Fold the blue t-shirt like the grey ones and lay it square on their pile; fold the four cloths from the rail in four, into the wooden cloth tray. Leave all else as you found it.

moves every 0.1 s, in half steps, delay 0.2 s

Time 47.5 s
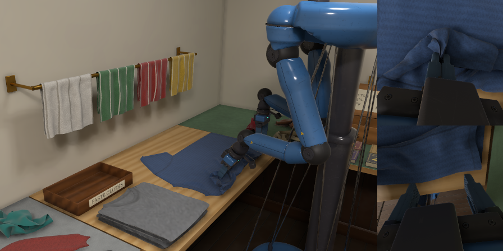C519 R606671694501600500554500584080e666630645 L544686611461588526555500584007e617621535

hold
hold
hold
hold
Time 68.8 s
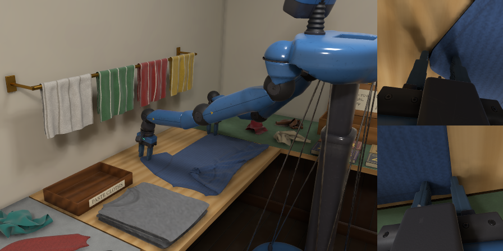C519 R545692757500600500416500555030e602640703 L453691666489599508583514446033e523615616

R500508500501500501490 L499504501500500500495
R500508500501500501491 L499506501
R500508500500500500491
R499508501500500500492
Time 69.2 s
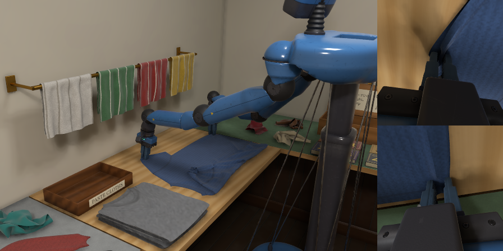C519 R545692757500600500416500555017e603640703 L452691666488599509583515446019e523616616

R499510501499500501491 L499506501
R500508500499500501495
L499508501
hold
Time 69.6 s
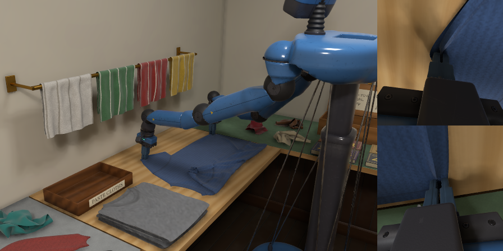C519 R545692758500600500416500555008e603640703 L453691666488599508583514446003e523615616

R500510500
L500506500
L500508500
hold
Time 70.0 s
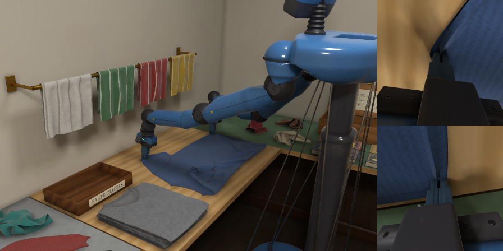C519 R545692757499600500416499555003e603640703 L452691666488599508583514446003e523615617

R500508500
hold
hold
R501504499 L506498497499500501500
R503500497501498501500 L510486493500500503500
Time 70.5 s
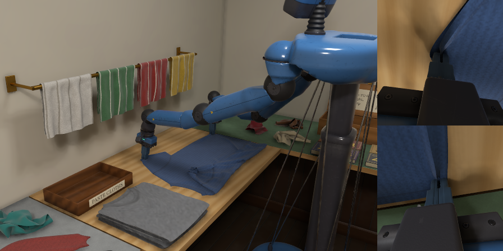C519 R545692757499600500416499555003e603640703 L453691666488599508583514446003e523615616

R506492495504498504500 L519470488501500504500
R509486492504500507500 L528456483501500504500
R512482492504500507500 L533454480503500506500
R514480492505500509500 L535456479503500506500
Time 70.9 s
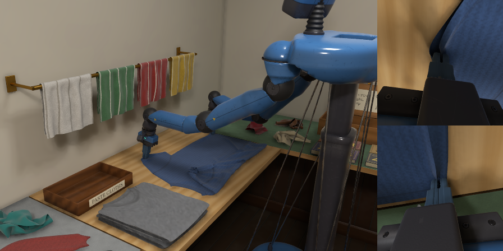C519 R546691757498600502416497554003e604642701 L455688665486599509583516446003e528625613

R514484492507500510500 L536460477503500506500
R513486491505500509500 L536460477504500504500
R513486491505500509500 L536462477504500504500
R516486491505500509500 L538464476503500506500
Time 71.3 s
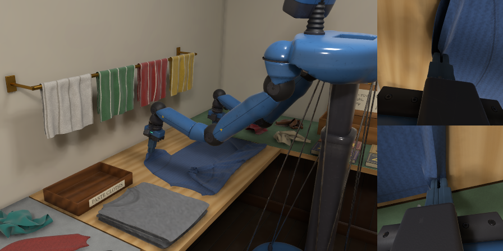C519 R548687755491599506416489554003e609647697 L462678660482598511582521447003e536637608

R516488491507500510500 L541468476504500507500
R516490491507500510500 L542470475504500507500
R516492491507500510500 L541472473505500509500
R516492491507500510500 L541472473507500510500
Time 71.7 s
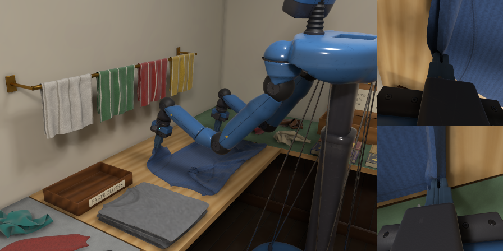C519 R551684753484598510417481553003e615651693 L470670655477596514581527448003e544644603

R516492491507500510500 L544474473507500510500
R515492489507500510500 L544476473507500510500
R517494489507500510500 L545478472505500509500
R517494489507500510500 L545480472505500509500
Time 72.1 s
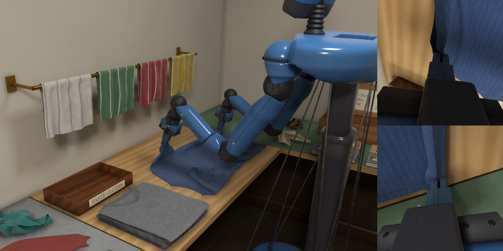C519 R555682751477596515419472552003e620655688 L480664649470594519579535449003e552651597

R517494489507500510500 L544484471507500510500
R517496489507500510500 L544490471507500510500
R515498489507500510500 L545498472505500509500
R515500489507500510500 L545504472504500507500
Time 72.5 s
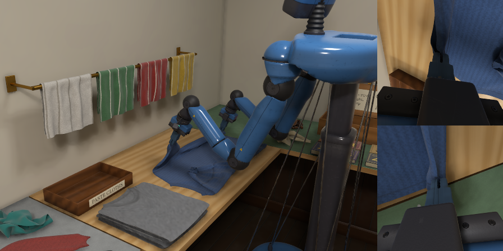C519 R559681748469593520422463550003e626658683 L489660642463590523576544451003e561656591

R516502491505500512500 L544510471504500507500
R516504491505500512500 L545516472505500506500
R517504489507500510500 L545522472505500506500
R517504489507500510500 L545524472504500507500
